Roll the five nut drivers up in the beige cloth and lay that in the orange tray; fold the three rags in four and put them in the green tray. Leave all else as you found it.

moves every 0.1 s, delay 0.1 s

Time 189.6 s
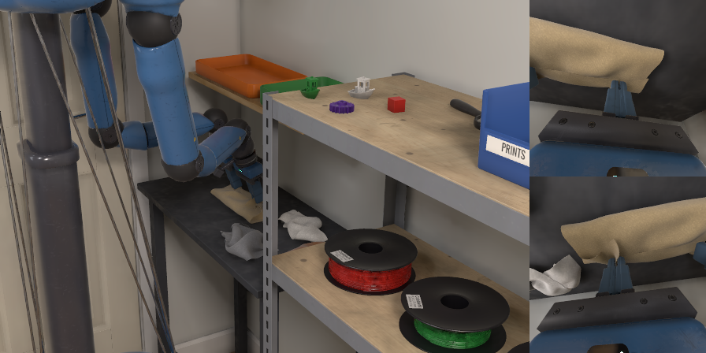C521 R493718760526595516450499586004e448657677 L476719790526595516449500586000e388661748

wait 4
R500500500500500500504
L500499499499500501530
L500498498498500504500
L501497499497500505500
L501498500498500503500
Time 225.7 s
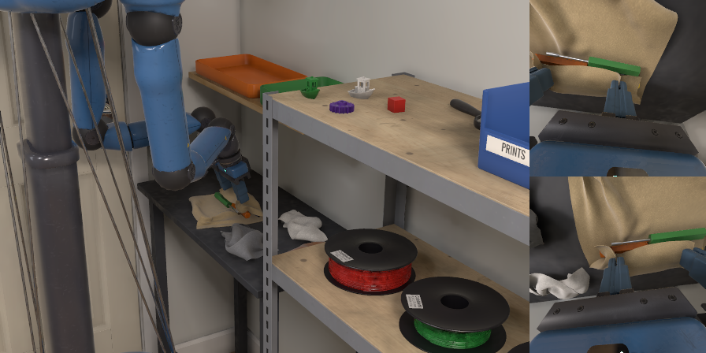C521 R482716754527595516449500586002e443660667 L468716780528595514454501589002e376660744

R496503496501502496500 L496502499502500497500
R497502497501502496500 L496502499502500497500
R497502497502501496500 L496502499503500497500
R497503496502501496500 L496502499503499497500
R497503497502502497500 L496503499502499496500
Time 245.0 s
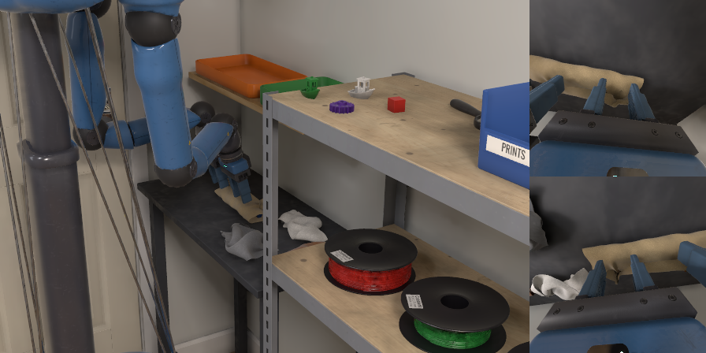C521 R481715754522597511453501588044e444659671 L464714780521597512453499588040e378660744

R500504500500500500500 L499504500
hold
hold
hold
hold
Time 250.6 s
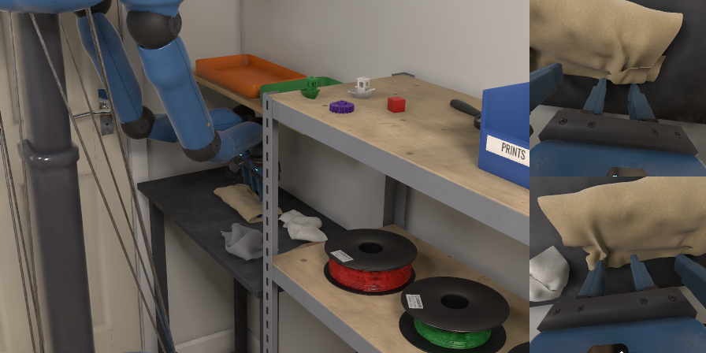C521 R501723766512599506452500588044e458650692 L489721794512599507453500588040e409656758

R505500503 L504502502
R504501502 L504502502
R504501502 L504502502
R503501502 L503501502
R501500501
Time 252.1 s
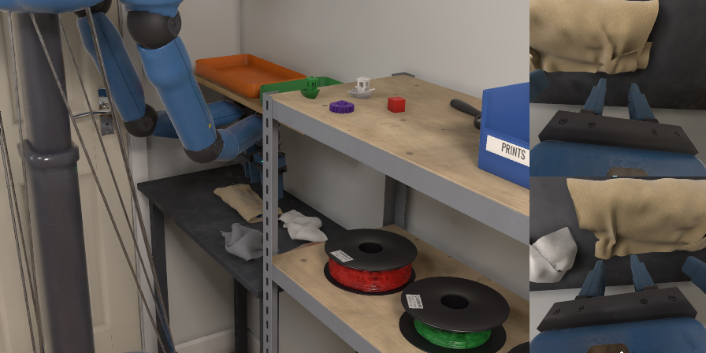C521 R503714763508599508437499578044e459651689 L487714797510599503469501595040e410656759

L498498500
R500500500
hold
R500500499500499500540 L500499500500501500540
R498499497500494500540 L497498500500507501540
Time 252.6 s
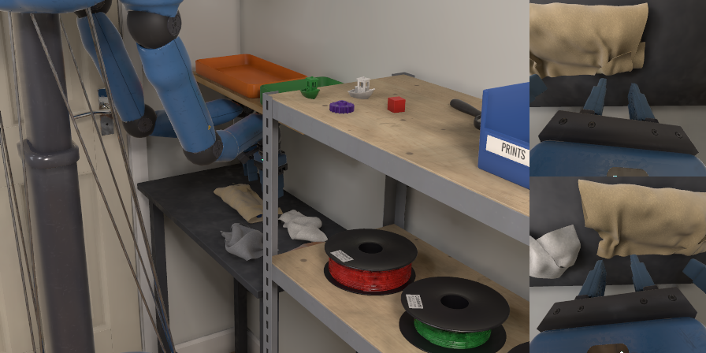C521 R503714762507599508434498575044e459651689 L487714797510599503472500596040e410656759

R496498495500488500540 L494498499500513501540
R495498494500485500540 L493499498500516501540
R495499494500484500540 L492499498500516501537
R495500494500484500540 L492499498500516500500
R495499494500485501540 L493499498500516500500
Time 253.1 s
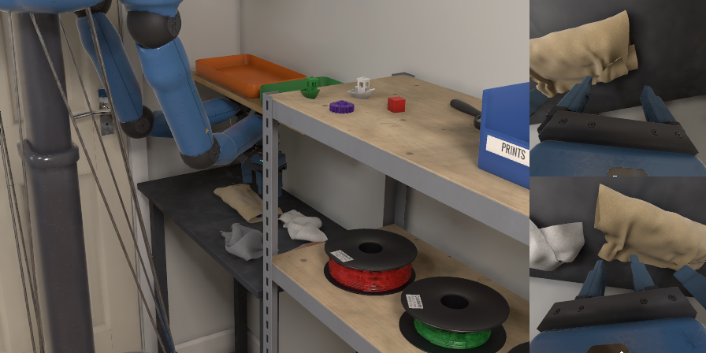C521 R501713759505599510416498555044e457653685 L483713796509600500500500600094e407657759

R495499493500485501540 L493500498500516501500
R495499494500485500537 L493500498500516501500
R495500495500485500500 L493499497500516501500
R494500495500485500500 L494499497500516501500
R494500496500485500500 L495500496500516500500
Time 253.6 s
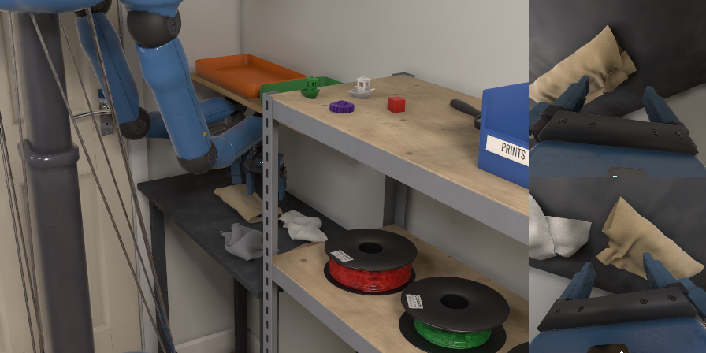C521 R498713756501599511404498528093e456654682 L479713795507600498531500595094e405658758

R494499497501485500500 L495500495500516500500
R494499498501485500500 L495499495500516500500
R493500499501486500500 L497499495499516500500
R493500500502486500500 L497500494499516500500
R494500500502486500500 L497500494499516499500
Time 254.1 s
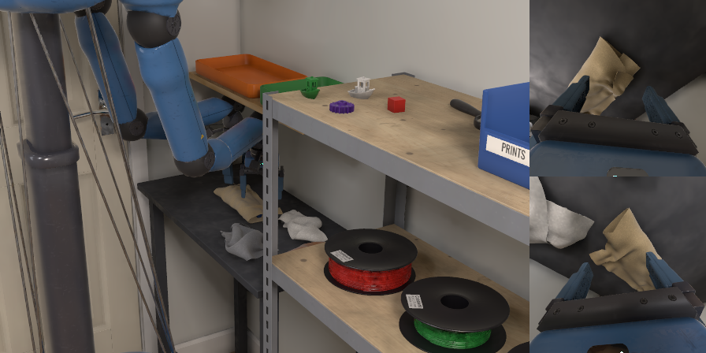C521 R494713755498599513400498500094e454655679 L477713792506600495559501581094e403658757

R494500499502486499500 L497500494499516499500
R493500499502486499500 L496500494500516500500
R493500499501486500500 L496499494500516500500
R493499500501486500500 L496499494499515499500
R492500501502487500500 L497500493499515499500
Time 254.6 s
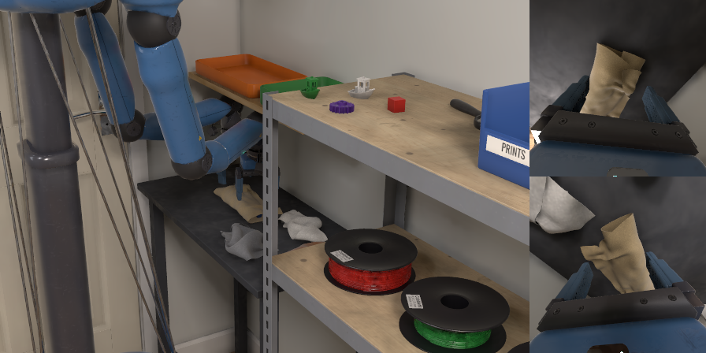C521 R491713755495599515404499472094e453656678 L475713789506600492581500558094e402659756

R491500502502488500500 L497500491500514500500
R491500504501491500500 L497500488500510500500
R491500506500494500500 L498500487499507500500
R492500506500496500500 L499500488499504500500
R494500505 L499500491
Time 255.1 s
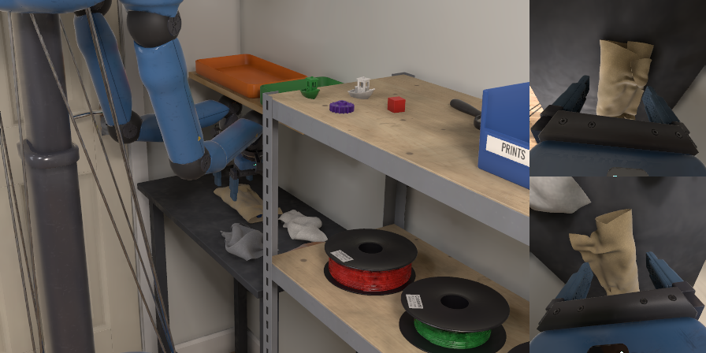C521 R486713757492599515409500457094e452656678 L474713783504599490590501543094e400659754

R497500503 L499500495500500500500
hold
hold
L495499501499500502500
L488499503497500506500
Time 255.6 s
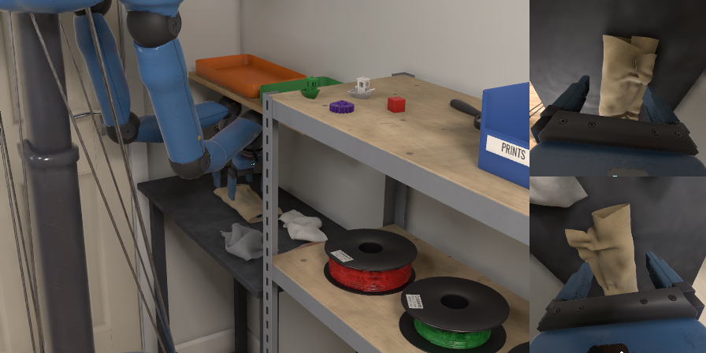C521 R485713758492598515410500457094e452656679 L473713781503599489590502543094e399659754

L481498505496500509500
L476497505495500511500
L476499505495500511500
L480502504495500510500
L488505502
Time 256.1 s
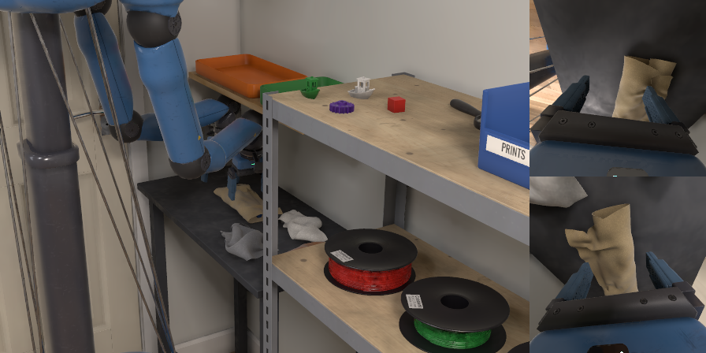C521 R485713758492598515409500457094e452656679 L461713784484597481588523542094e401659756

L495506501499500502500
L498504500
hold
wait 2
L500502500
L501505500
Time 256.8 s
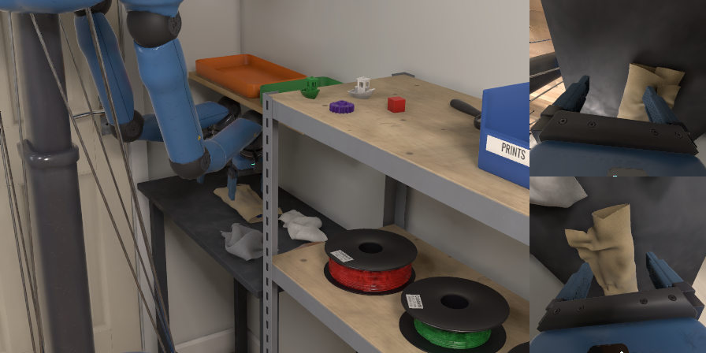C521 R485713758492599515409500457094e452656679 L460715784483596480588525541094e401659756

L501505501
L503503502
L504501502
L505501502
L505501503
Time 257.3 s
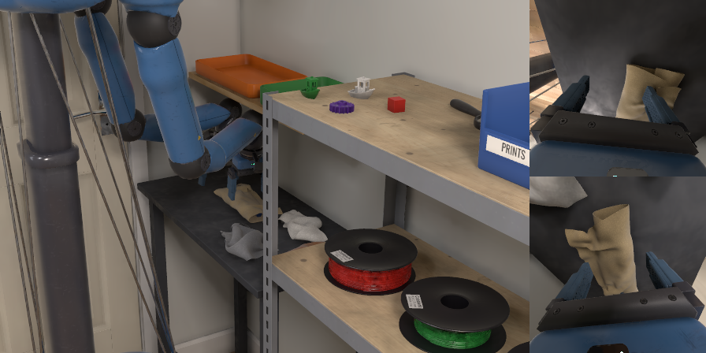C521 R485713758492599515409500457094e452656679 L461717785483596480588525541094e403658757

L504500503
L504500503
L505500503
L505500503
L505500502
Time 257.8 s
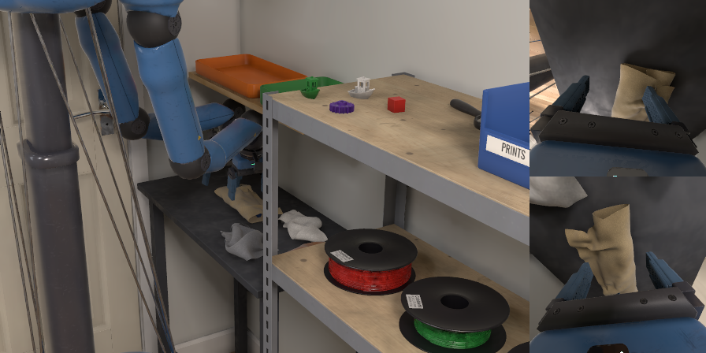C521 R485713758492599515409500457094e452656679 L464717787483596480588525541094e406657759

L505500502
L505500503
L504500503
L504500503
L505500503
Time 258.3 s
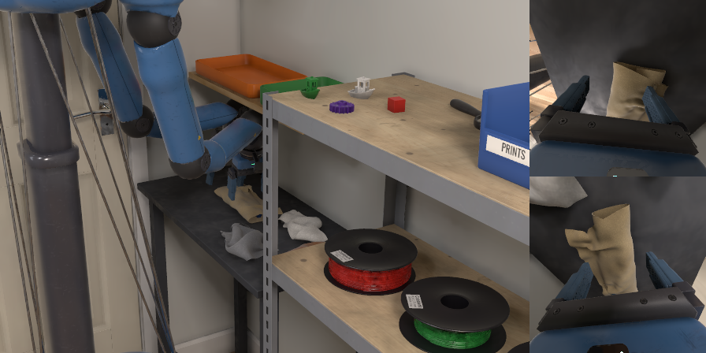C521 R485713758492598515409500457094e452656679 L467717788483596480588525541094e408656760

L505500503
L505500502
L504500502
L504500503
L505500503
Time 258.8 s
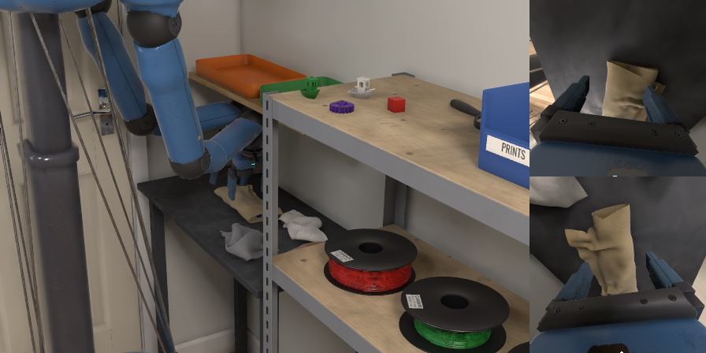C521 R485713758492598515409500457094e452656679 L469717790483596480588525541094e411655762

L505500503
L505501503
L504501503
L504501502
L505500502
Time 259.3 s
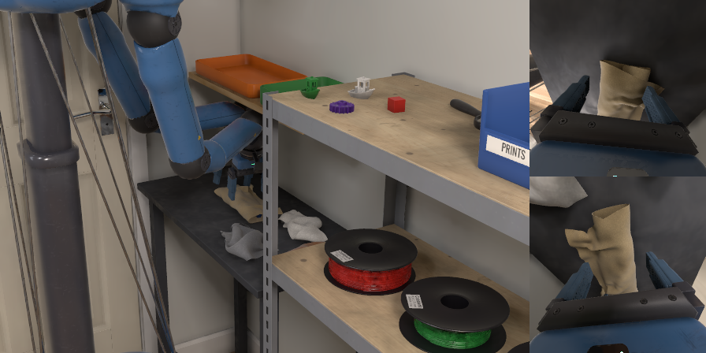C521 R485713758492598515409500457094e452656679 L472718792482596480588525541094e414654764

L505501503
L504502503
L504501503
L505501502
L505501502
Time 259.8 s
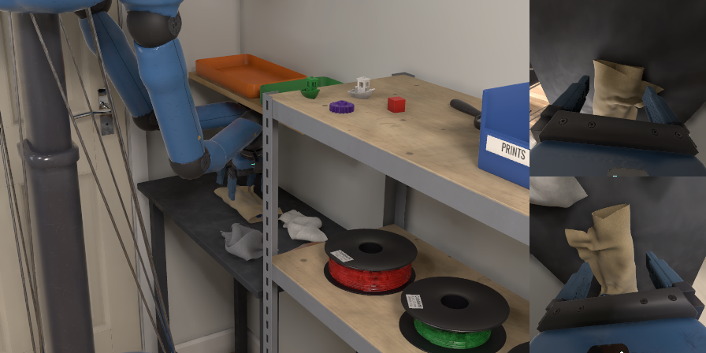C521 R485713758492599515409500457094e452656679 L475719793483596480588525541094e417653765

L504502502
L504501503
L505501503
L505501503
L504501503
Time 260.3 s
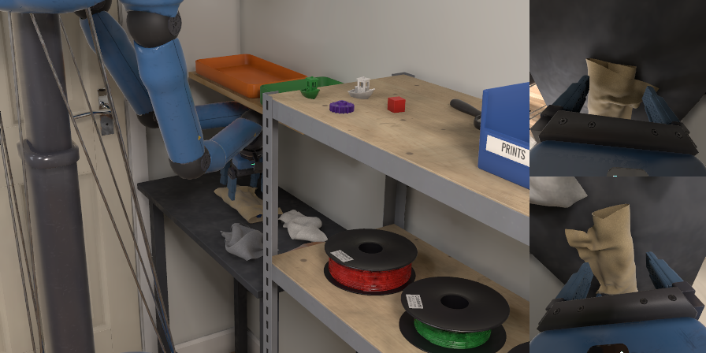C521 R485713758492599515409500457094e452656679 L477720794483596480588525541094e420651767

L504501503
L503500502
hold
hold
L500495498501500499500
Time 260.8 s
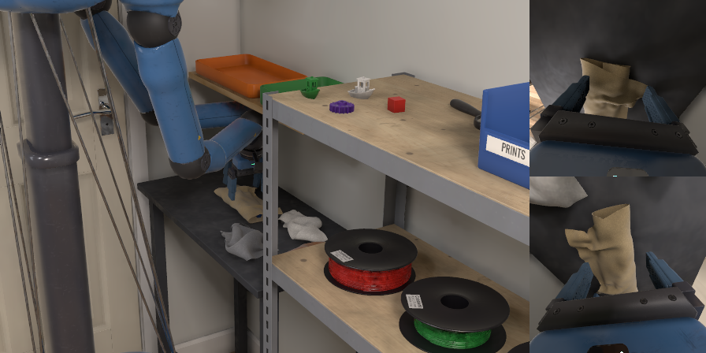C521 R485713758492598515409500457094e452656679 L479720796483596480588525541094e421650768

L500490495502500497500
L498488488503500494500
L495488481504500491500
R501503500 L493494476505501490500
R502508501500501499500 L493502475505501490500
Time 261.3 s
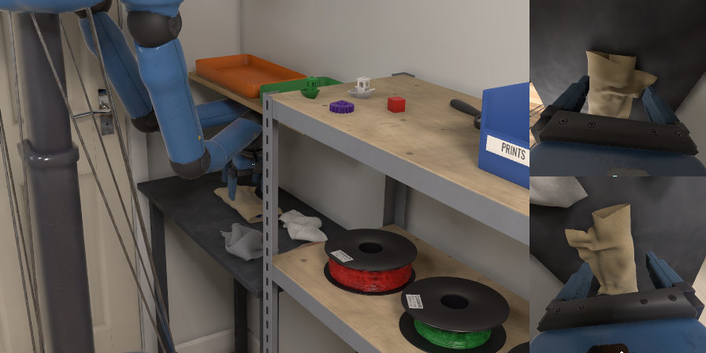C521 R485713758492598515410499457094e452656679 L478715789493599485590512542094e409656759

R503509502 L495507482503501492500
R504508503501501500500 L498507490502501494500
R503505502
hold
R500500500 L500500500
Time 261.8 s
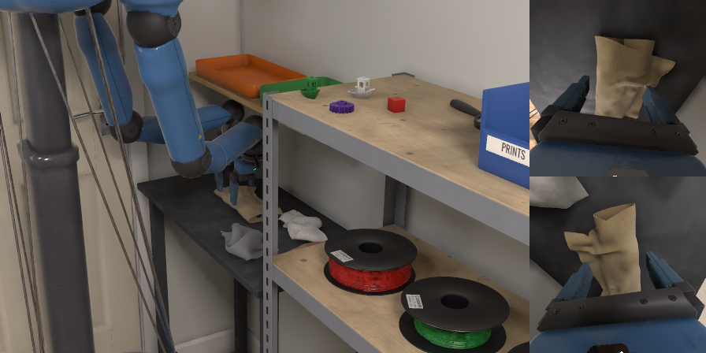C521 R486717759493598516409500459094e453656679 L476717783504599490591500541094e401659754

hold
hold
R500502500 L500502500
R500505500 L500505500
R500505500 L500506500
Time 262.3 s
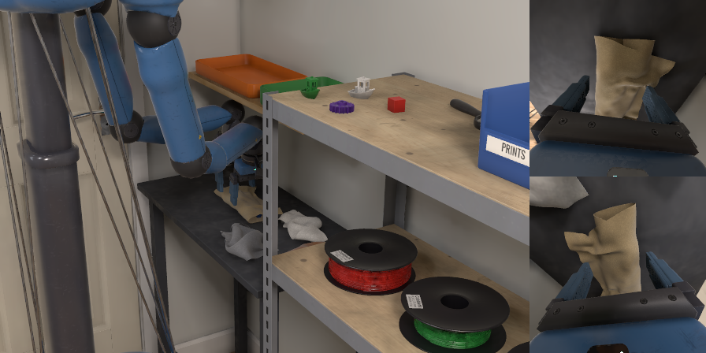C521 R486718759493598516409500459094e453656680 L476718783504599490591500541094e401659754

R500505500 L500506500
R500505500 L500505500
R500505500 L500505500
R500505500 L499505500
R500505500 L499505500
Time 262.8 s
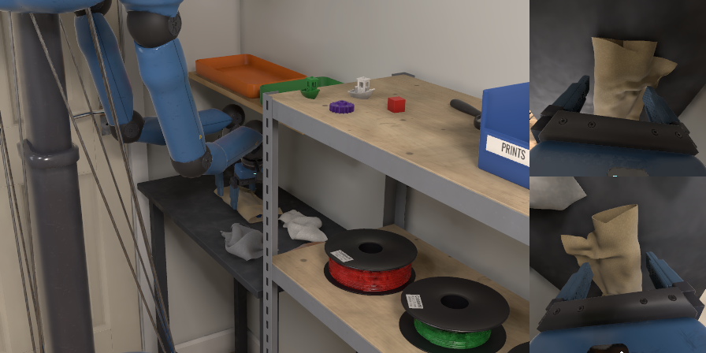C521 R486721759493598516409500459094e453656680 L476721783504599490591500541094e401659755

R500505500 L500505499
R500505500 L500505499
R500505500 L500505500
R500504500 L500504500
R500503500 L500503500
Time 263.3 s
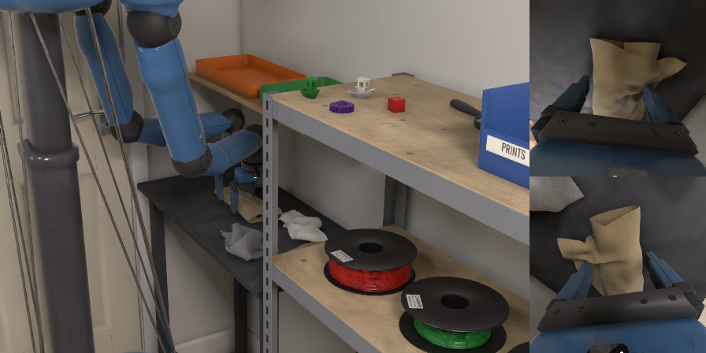C521 R487724759493598516409500459094e453655680 L476724782504599490591501541094e401659755

R500502500 L500502500
L500501500
hold
R500500499
hold
hold
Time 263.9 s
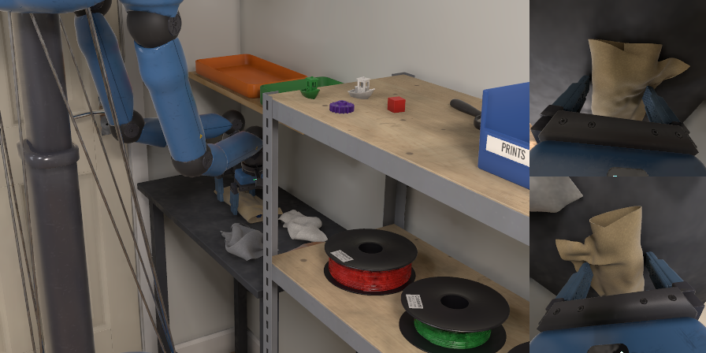C521 R487725759493598516409500459094e453655680 L476725782504599490591500541094e401659755

R499500500500500500497 L500500500500500500497
R499501500 L500501500
hold
L500500500500500500497
hold
L500500500500500500497
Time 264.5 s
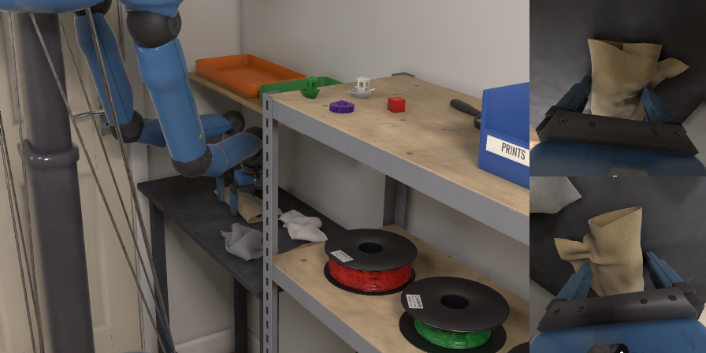C521 R486726759493598516409500459094e453655680 L476725783504599490591500541088e401659755

hold
L499500500500500500497
R500499500500500500497
L500500499500500500497
R500500500500500500497
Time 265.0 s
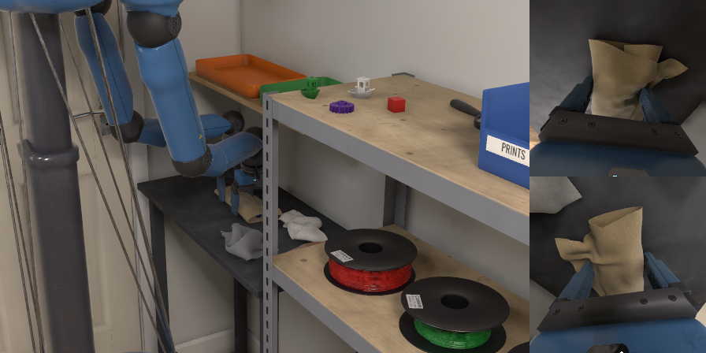C521 R486725759493598516409500459087e453655680 L476725783504599490591500541079e401659755

L500500500500500500497
R500500500500500500497
L500500500500500500497
R500500500500500500497
L500500500500500500497
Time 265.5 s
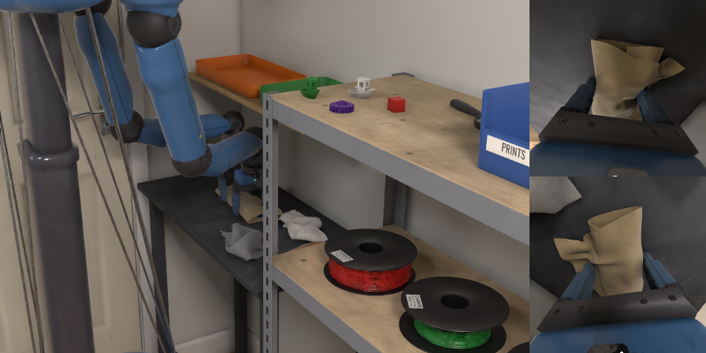C521 R486726759493598516409500459078e453655680 L476725782505599490591500541073e401659755

R500499500500500500497
L499500500500500501497
R500500500500500500497
L500500499500500500497
R500500500500500500497
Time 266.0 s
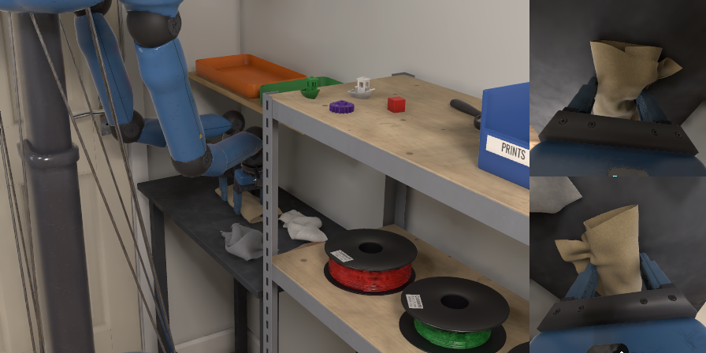C521 R486725759493598516409500459073e453655680 L476725783504599491591500541065e401659755

L500500500500500500497
R500500500500500500497
L500500500500500500497
R500499500500500500497
L500500500499500500497
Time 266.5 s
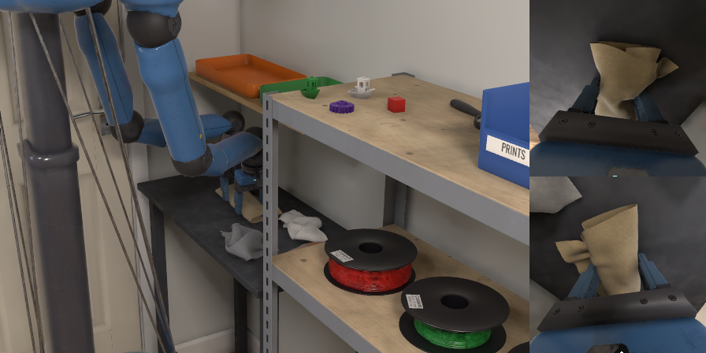C521 R486725759493598516409500459064e453655680 L476725783504599491591500541060e401659755

R500500500500500500497
hold
R500500500500500500497
hold
R500500500500500500497 L499500500500500500497
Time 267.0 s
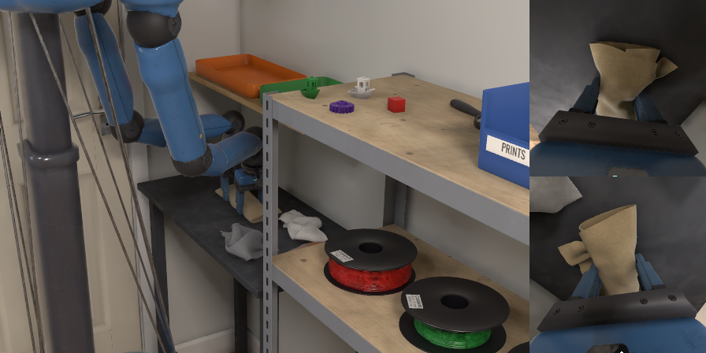C521 R486725759493598516409500459058e453655680 L476725783504599490591500541058e401659755

L499500500500500500508
R500500499500500500497 L500500500500500500508
hold
R500500500500500500497
L500500500500500501508
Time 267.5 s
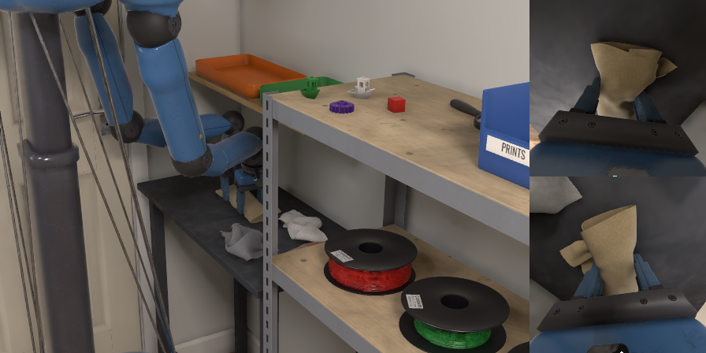C521 R486725759493598516409500459052e453655680 L476725782505599490591500541055e401659755

R500500500500500500497
L500500500500500500497
R500500500500500500497
L500500500500500500497
hold
